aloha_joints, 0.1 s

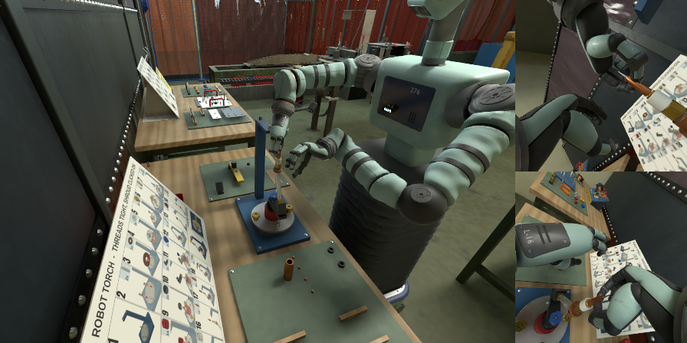R joints 81 37 -59 94 90 -80 46, 525 12 286, 1 -4 -100, 66 75 -2, 1, tips 14 27 90, 16 44 92, 5 36 56. L joints 56 26 -68 111 24 -152 144, 515 97 284, 75 37 -55, -49 -25 -84, 35, tips 13 -16 105, 20 -63 105, 5 -63 105. Torso joints 287. Base. Camera 781 569 624, -28 -79 -55, -95 32 1
[0.984, 0.458, -1.180, 1.942, 0.411, -2.656, 2.509, 0.43, 0.013, -0.016, 0.105, 0.020, -0.063, 0.105, 0.005, -0.063, 0.105, 1.407, 0.638, -1.031, 1.632, 1.577, -1.402, 0.810, 0.01, 0.014, 0.027, 0.090, 0.016, 0.044, 0.092, 0.005, 0.036, 0.056, 0.287, 0.000, 0.000, 0.000]

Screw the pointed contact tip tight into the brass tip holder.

[0.984, 0.459, -1.180, 1.941, 0.411, -2.655, 2.509, 0.43, 0.013, -0.015, 0.105, 0.020, -0.063, 0.105, 0.005, -0.063, 0.105, 1.470, 0.632, -1.116, 1.689, 1.465, -1.523, 1.288, 0.00, 0.016, 0.035, 0.087, 0.018, 0.036, 0.087, 0.005, 0.036, 0.054, 0.287, 0.000, 0.000, 0.000]
